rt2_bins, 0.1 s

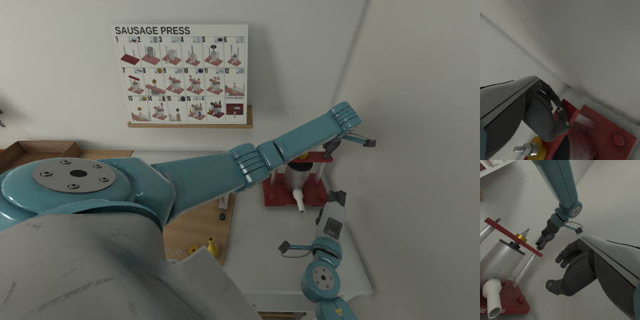R 497 129 157, 77 34 -54, 55 6 83, 40, tips 15 19 124, 21 74 125, 4 74 125. L 663 237 182, -1 1 -100, -89 -46 0, 3, tips 17 -33 107, 19 -58 108, 6 -43 67. Base. Head 47 42. Camera 91 61 627, 50 54 -67, 74 -68 0

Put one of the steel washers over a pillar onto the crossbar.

0 128 128 128 128 128 128 148 128 128 128 128 128 128 128 128 128 128 128 127 128 128 128 253 128 129 129 128 127 129 128 128 128 128 128 128 128 128
